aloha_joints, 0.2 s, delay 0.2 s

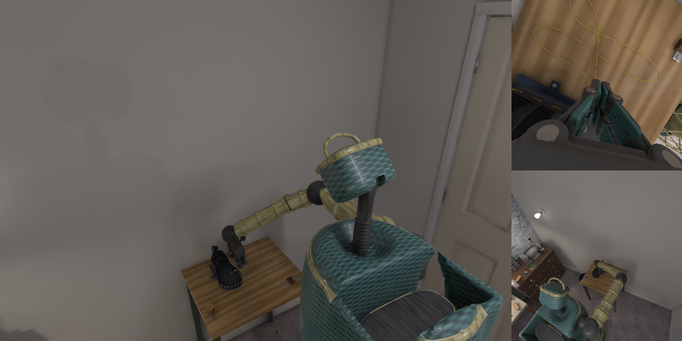R joints 88 6 64 78 -95 -75 149, 778 100 105, 7 -22 -97, -96 -26 -1, 1. Torso joints 789. Camera -470 522 1313, 82 -35 -45, -42 -91 -5
[1.528, 0.112, 1.121, 1.360, -1.654, -1.312, 2.600, 0.01, 0.789]

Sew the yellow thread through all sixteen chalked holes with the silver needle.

[1.519, 0.105, 1.133, 1.355, -1.663, -1.321, 2.604, 0.00, 0.789]
